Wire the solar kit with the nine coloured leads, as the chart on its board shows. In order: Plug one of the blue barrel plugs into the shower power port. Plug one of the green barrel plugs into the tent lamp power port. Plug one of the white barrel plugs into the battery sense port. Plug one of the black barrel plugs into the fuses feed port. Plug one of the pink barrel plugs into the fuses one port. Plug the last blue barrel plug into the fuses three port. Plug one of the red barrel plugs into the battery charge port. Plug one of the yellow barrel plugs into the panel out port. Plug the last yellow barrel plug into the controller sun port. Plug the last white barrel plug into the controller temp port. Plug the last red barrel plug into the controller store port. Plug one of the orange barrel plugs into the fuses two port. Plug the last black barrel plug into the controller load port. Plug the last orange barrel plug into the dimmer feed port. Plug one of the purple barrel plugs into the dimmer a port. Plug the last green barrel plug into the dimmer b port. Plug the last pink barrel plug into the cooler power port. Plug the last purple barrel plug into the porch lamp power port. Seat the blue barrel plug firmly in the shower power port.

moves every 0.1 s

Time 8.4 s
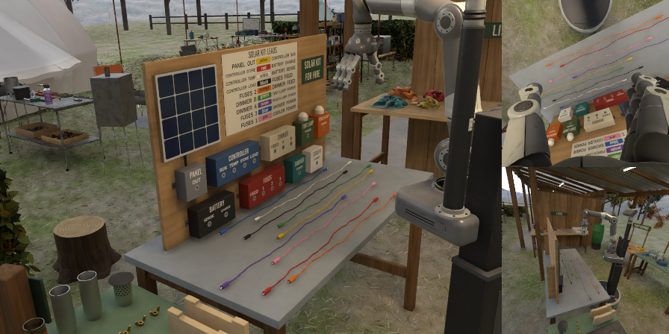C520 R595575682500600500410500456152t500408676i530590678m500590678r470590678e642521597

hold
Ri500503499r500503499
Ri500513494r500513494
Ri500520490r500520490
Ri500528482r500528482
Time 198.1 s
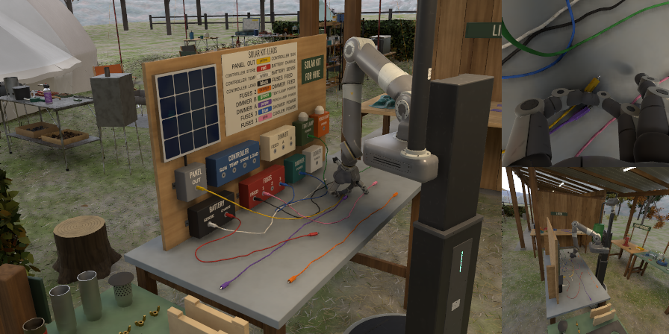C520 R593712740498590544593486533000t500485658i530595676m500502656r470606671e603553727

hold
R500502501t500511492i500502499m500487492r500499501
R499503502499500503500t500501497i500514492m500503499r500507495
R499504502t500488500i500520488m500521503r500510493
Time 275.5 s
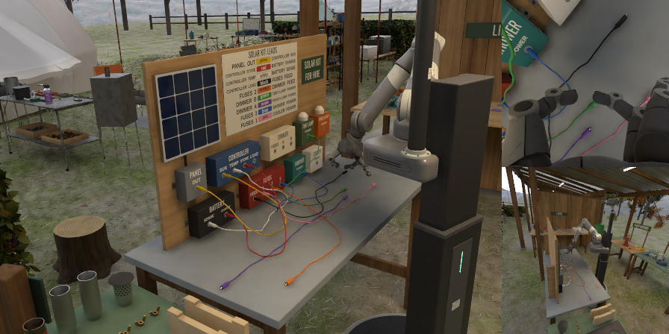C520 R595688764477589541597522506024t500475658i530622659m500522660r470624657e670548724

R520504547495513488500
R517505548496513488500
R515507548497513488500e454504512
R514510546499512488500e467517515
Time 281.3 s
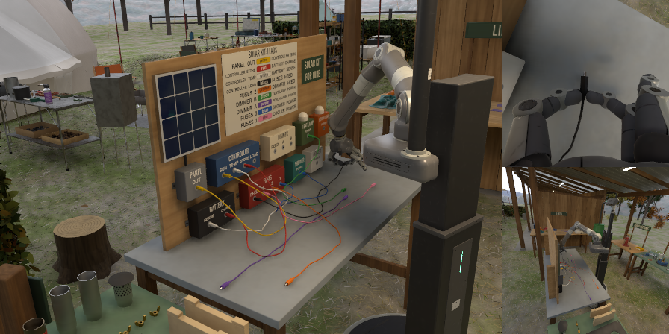C520 R608698809521590538595490470005t500482658i530604673m500511660r470600673e636559736

R501449499500493501500
R501447500500492501500t500509495i500504497m500487493r500496502e519464481
R500447499500492501500t500510494m500485491e520466479
R498448496500491501500t500511493m500483490e518467477
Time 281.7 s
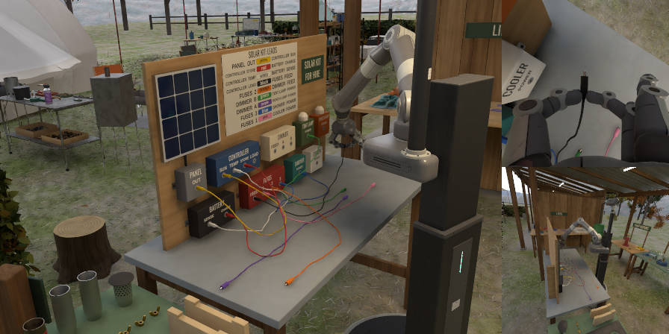C520 R608674809515590541598492481005t500482658i530603674m500511660r470595676e644542727

R492450491500490501500t500512492m500481488e513468476
R486453485500490501500t500514491m500479487e509469475
R478463476500490501500e503472476
R472474469500490501500e498476478
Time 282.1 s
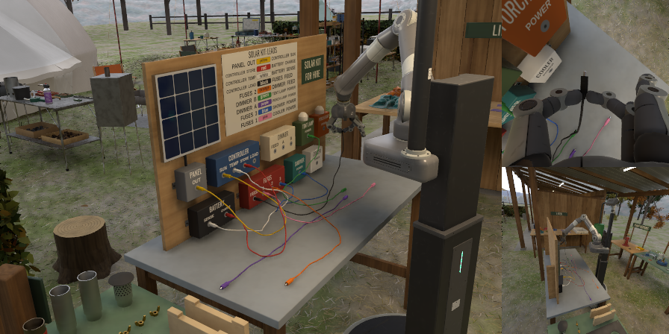C520 R602654802507590544600493497005t500482658i530602674m500511661r470595676e648528716

R467485464500490501500e493481482
R465495462500490501500e490485486
R464501462500490501500t500512492m500482488e488489490
R464504462500489501500t500509494i500505497m500487492r500498501e488491492
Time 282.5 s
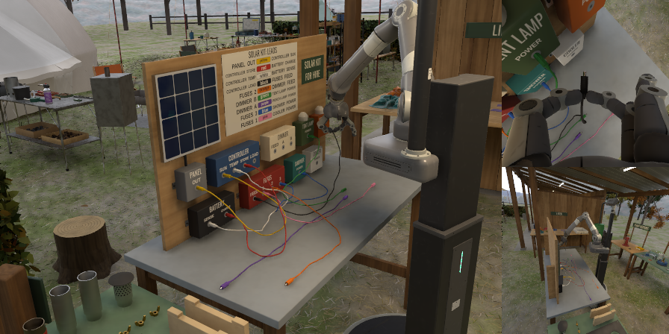C520 R587651785499589545599495512005t500482658i530602674m500511661r470595676e644521709

R465505462500489501500t500507496m500491495e487493493
R465505461500489502500r500499501e487494494
R465504461500489501500i500504497e487495496
R465504461500489501500r500501500e487497498
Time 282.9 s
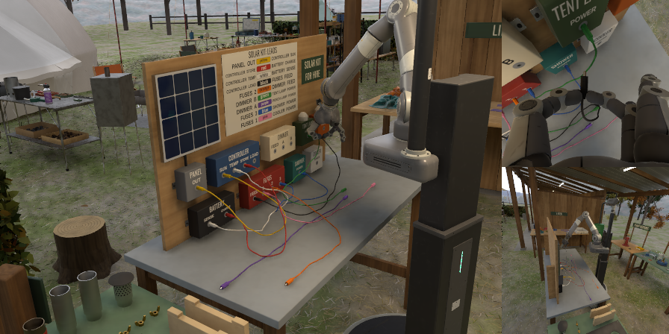C520 R571652767490589545596496529005t500482658i530605673m500511661r470593677e638518706

R464505462500489502500e486499499
R464505462500489502500e485500500
R465505462501489501500e485502501
R465504462501490501500e484503502
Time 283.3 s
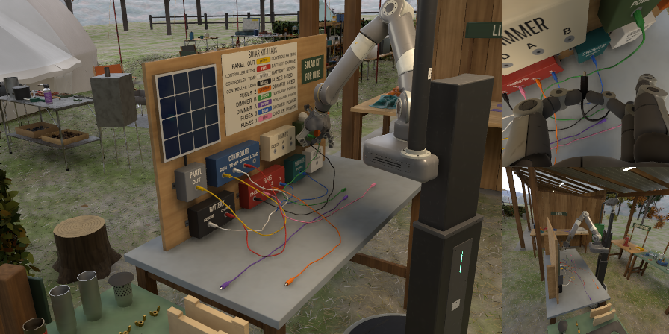C520 R556655750481588543589497545005t500482658i530602674m500511661r470594677e631518706

R465504461500490501500e483504503
R465504462500490501500e481505504
R465505462500490502500e479506504
R465505462500490502500e478508504
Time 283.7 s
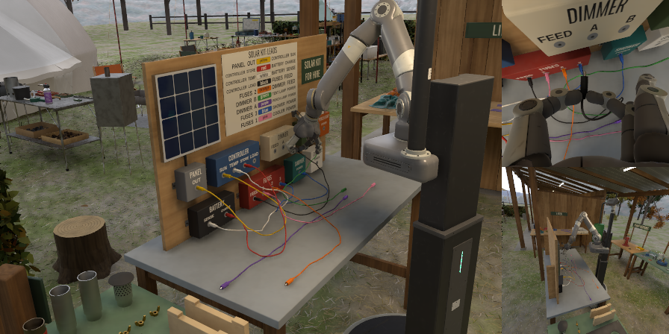C520 R540657732473588540581498558005t500482658i530601674m500511661r470594677e622520707

R464504461500491501500e476509504
R464504462500492501500e474510503
R464504464500492501500e473511503
R465504468500492501500e473511502
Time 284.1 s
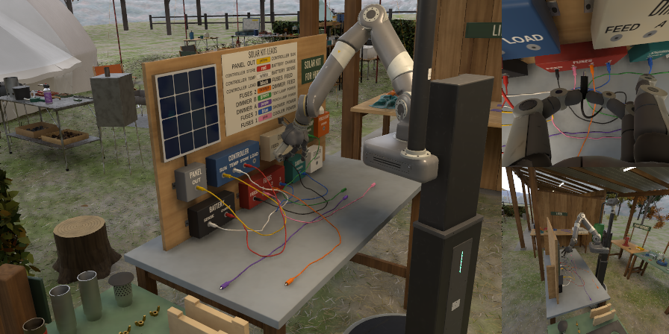C520 R526658717468587537574499567005t500482658i530601674m500511661r470594677e610524708

R466503473500493501500e474512501
R469503480500495501500e477512501
R473502490500497501500e482511502
R477501498500498501500e487510503
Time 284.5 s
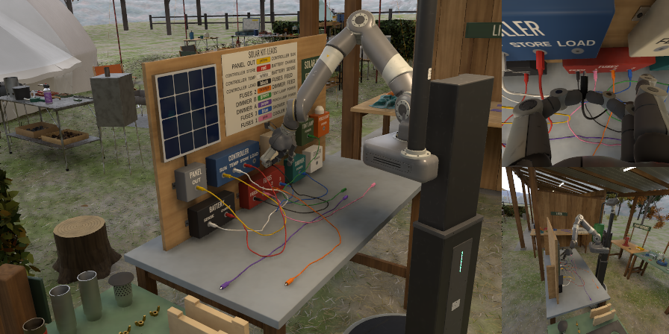C520 R510660706464587534568499574005t500482658i530601674m500511661r470594677e599529709

R484500504
R490500506
R495499504
hold
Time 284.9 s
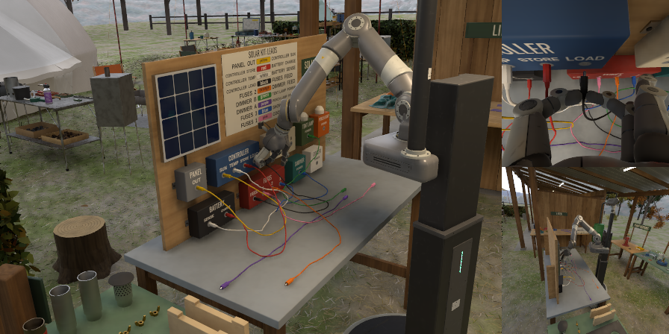C520 R505660707463587534567500574005t500482658i530601674m500511661r470594677e597532709

hold
hold
hold
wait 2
R498500503
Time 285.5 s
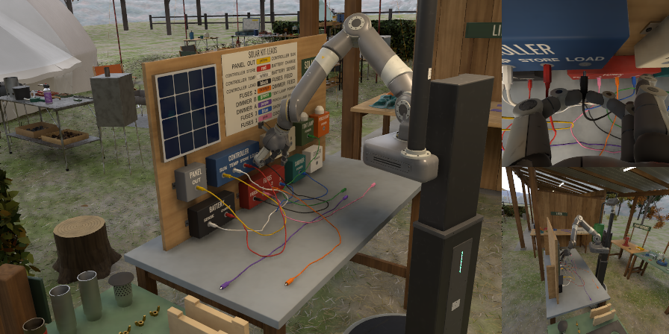C520 R505660707463586534567500574005t500482658i530601674m500511661r470594677e597532709

R495499505500500499500
R495499505
R496500503
R497500502
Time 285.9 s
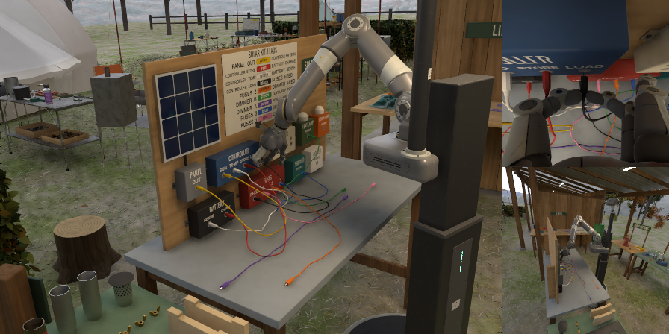C520 R502660709463587534567499574005t500482658i530601674m500511661r470594677e596532710

R498499502
hold
Rt500508495i500506496m500489493
R499500501t500509494m500486492
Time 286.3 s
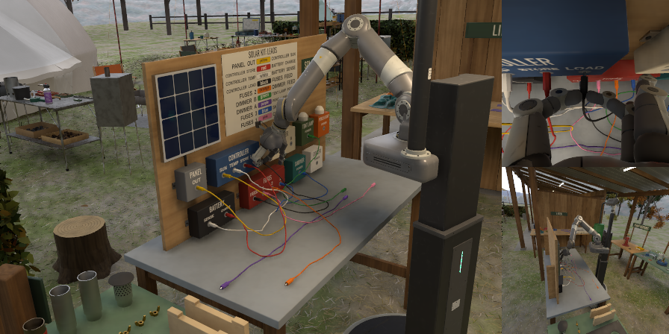C520 R502660710463587534567499574005t500482658i530602674m500511661r470594677e596532710

Rt500511493m500484490
Rt500514491i500507496m500480487r500501499
R500499502t500518487m500473480
R500498504t500519487m500472479
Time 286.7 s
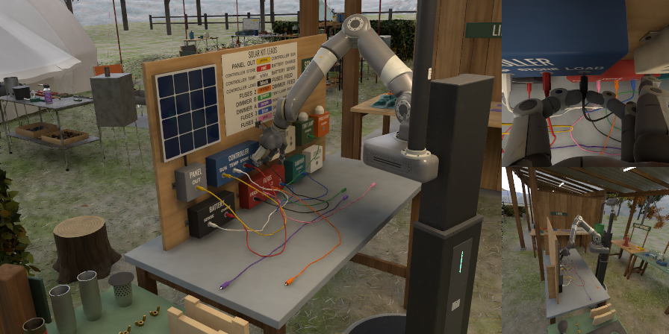C520 R502660710463587534567499574005t500483658i530605672m500511661r470595676e596532710

R499498505t500520487i500503498m500471479
R499498506
R498498506
R497498507
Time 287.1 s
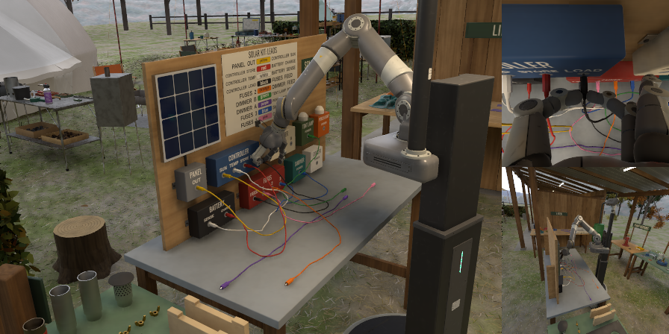C520 R502659710463587533567499575005t500483658i530605672m500512661r470595676e597532710

Rm500470477
hold
R499500504
R500500503501501501500
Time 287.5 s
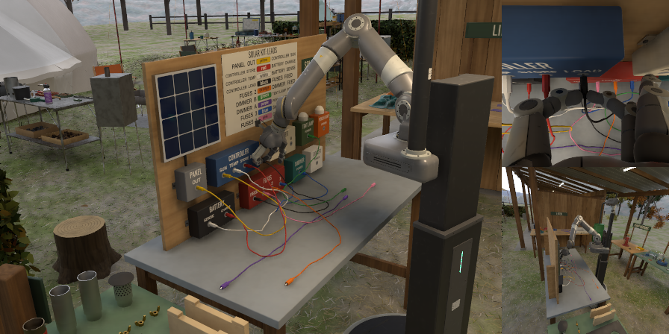C520 R502659711463587533567500575005t500483658i530605672m500512662r470595676e597532710

R501500503503501503500
R501501503505500506500e501502503
R500501502506500507500
R500500502506500507500
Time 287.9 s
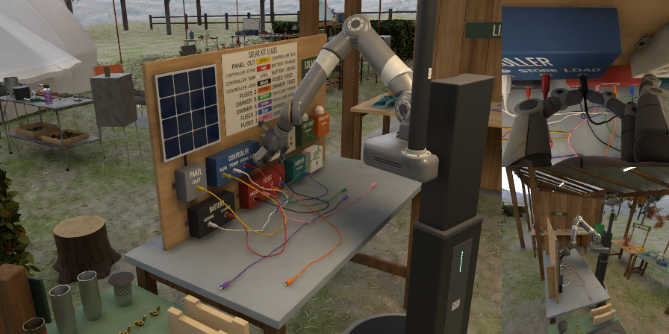C520 R502659711457582538566500575005t500484658i530605672m500512662r470595676e597533710

R500500502506499507500
R500501502506499507500
R499501501506500507500t500519488m500469475r500499501
R499500501507500507500
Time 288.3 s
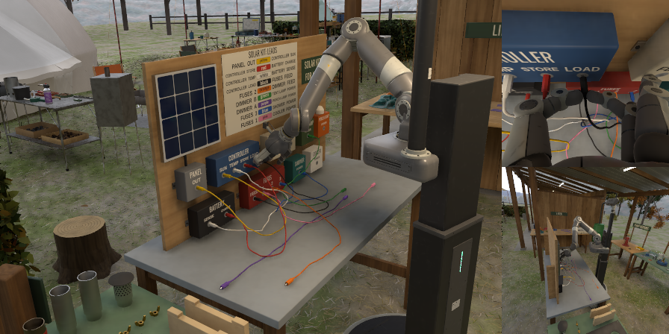C520 R502659711447572546565500576005t500484658i530605672m500512662r470595676e596536712

R499500501507499507500
R499500501506499508500
R499500501506499508500e497516510
R498500501507499507500
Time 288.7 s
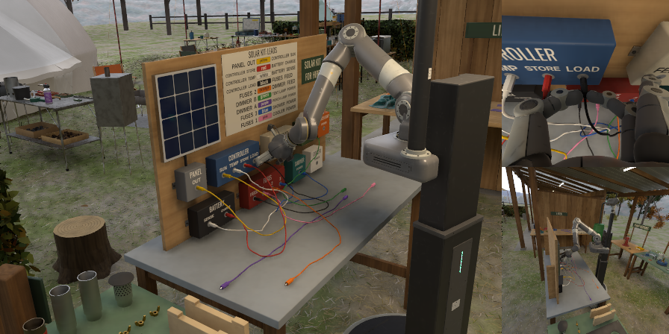C520 R502659711440562550564500577005t500484658i530605672m500512662r470594677e594541716

R498501501507499507500
R498500501506499508500
R498500501506499508500
R498500502506499507500
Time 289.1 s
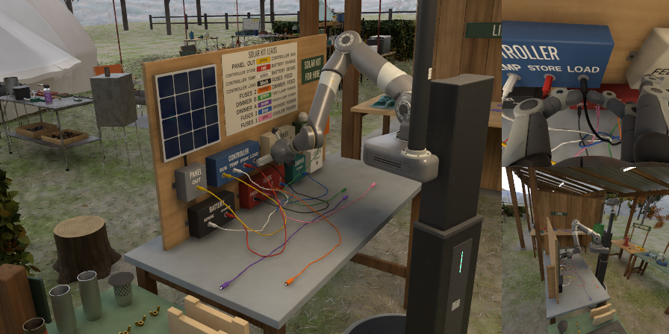C520 R502659711432549555563500578005t500484658i530605672m500512662r470594677e592548719

R496500503504500504500
R494500504
R492499506501500501500
R491499508
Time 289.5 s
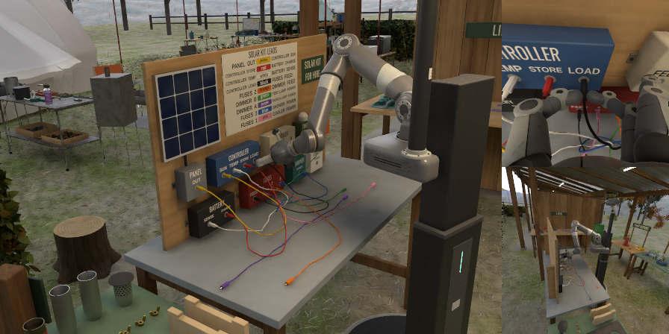C520 R501659711431546556563500578005t500483658i530605672m500512661r470594677e590551719

R491500508
R493500507m500469477
hold
hold
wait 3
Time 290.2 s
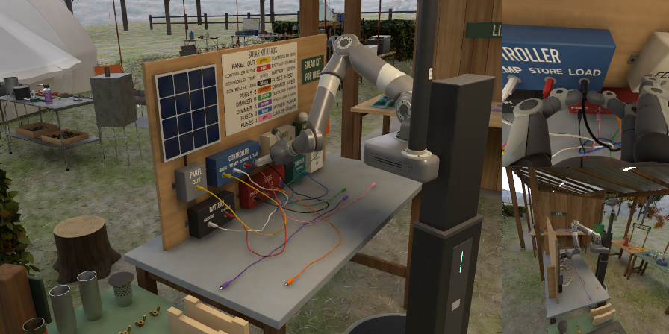C520 R501659712431546556563500578005t500483658i530605672m500512661r470594677e590551719

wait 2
R497500505t500510494i500501499m500483490
R499500503t500501500i500501500m500499500
R500500502t500499500m500501500
Rt500497500i500502499m500503500
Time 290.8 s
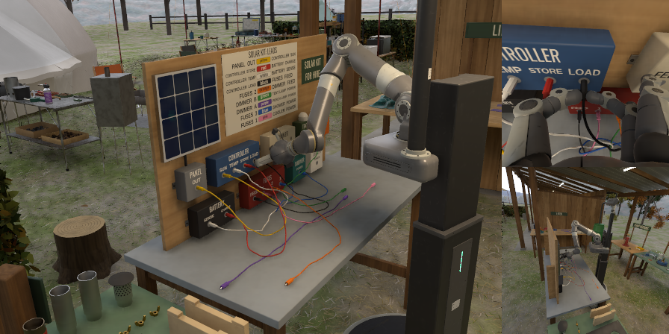C520 R501659712431545556563500578006t500482659i530604673m500511661r470594677e590551719

R500500502t500496499m500505500
R501500501t500492500i500506496m500509500r500509496
R502498499t500493500i500511492r500517491
R503496496t500496500i500513490r500523486
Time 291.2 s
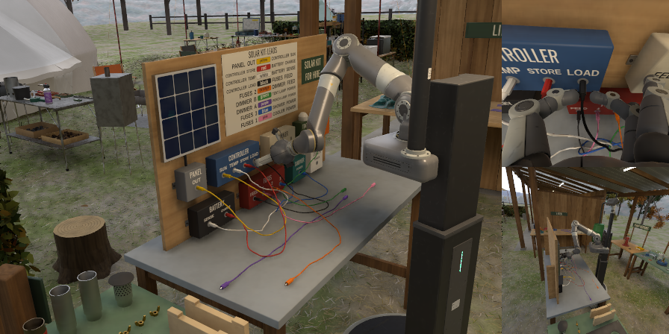C520 R501659712431546556563500578019t500476658i530610669m500519661r470602673e590550719

R504495492t500501500i500513490r500520486
R503495486i500509492
R504496477t500502500i500506495m500500499r500508493
R505498469r500505496
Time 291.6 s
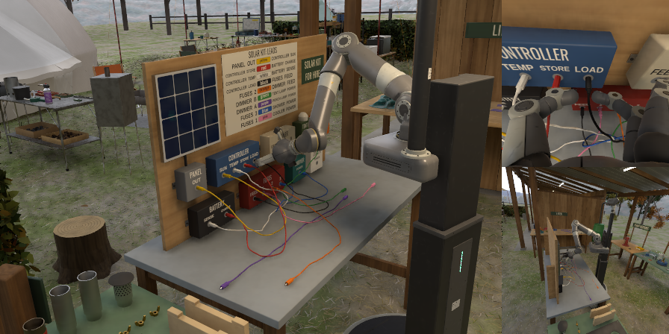C520 R503657705431546556563500578021t500477658i530621660m500521661r470621660e588549717

R506501465502499500500i500505496e478510491
R505504463505498499500i500503497e472516489
R505507463510496498500e465521484
R505508464514493498500
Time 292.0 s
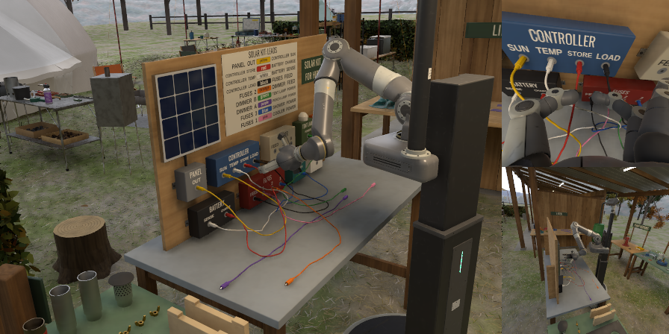C520 R506658689429542557560493580020t500477658i530623659m500521660r470624657e577555712

R505509464515491498500i500503497
R505510463515491497500
R506512460514490496500e467527476
R506513456512488496500
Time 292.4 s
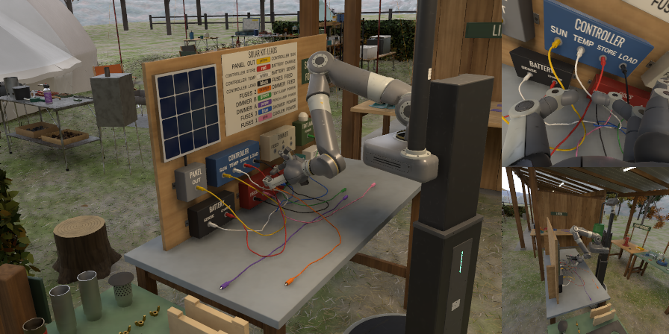C520 R508662672423533554546471584020t500477658i530622659m500521660r470624657e561566701

R506513454508486495500r500500499
R507512453504485495500
R507512454500485495500r500501499
R506512455496484494500r500505496
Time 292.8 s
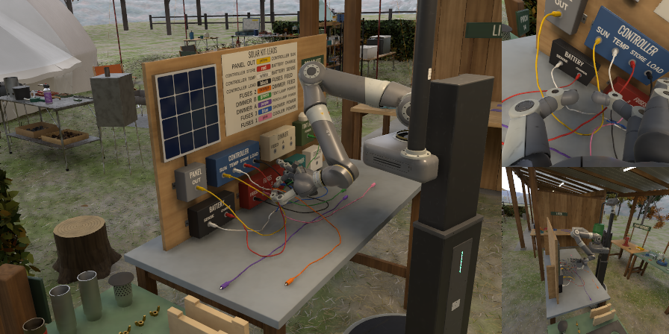C520 R511668651415535539525462589020t500477658i530622659m500521660r470621661e552572690

R506512458494484494500r500505496
R506511461493484495500r500503497
R505509462491484495500
R505509464491484495500
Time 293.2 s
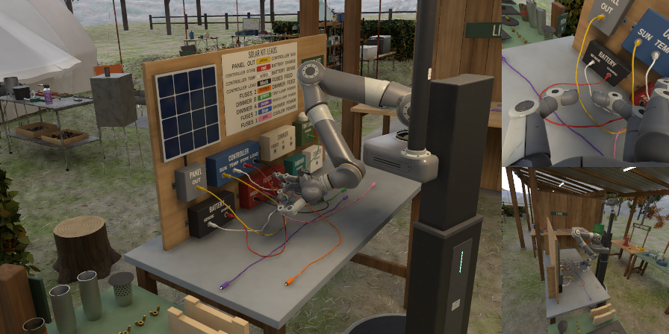C520 R514673635411543517503469595020t500477658i530622659m500521660r470624658e550570685

R505509465492483495500r500503498
R505509464492483494500
R504509464493483493500r500502498
R504510464495483493500
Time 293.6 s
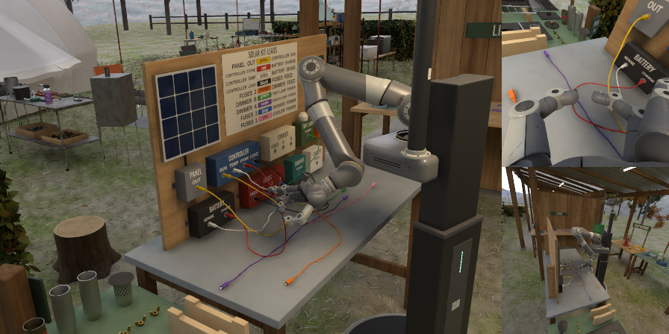C520 R516678616415552487474482595020t500477658i530622659m500521660r470625657e550565681

R504509463497484492500
R504509462499484491500
R503509462502484490500e500476471
R503510464504485489500e500474466
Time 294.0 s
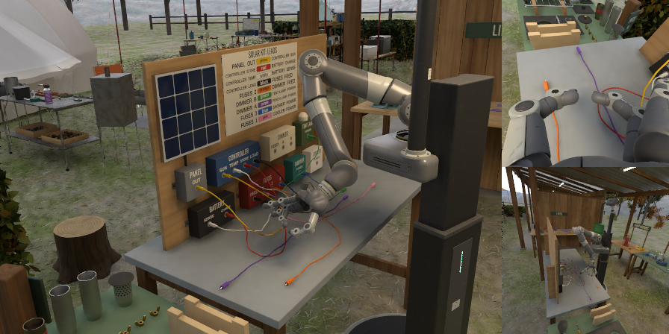C520 R519682601426560469453487587020t500477658i530622659m500521660r470625657e549558672

R503511465506487488500
R503512468508488488500
R502513470509489488500
R502515472510490488500
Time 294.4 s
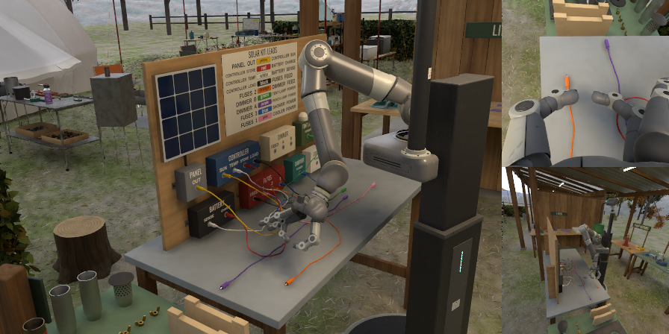C520 R520689584446576464433488574020t500477658i530622659m500521660r470625657e550549655

R502518476511491488500
R501520480511493488500
R501520487509495490500
R500520494506496493500
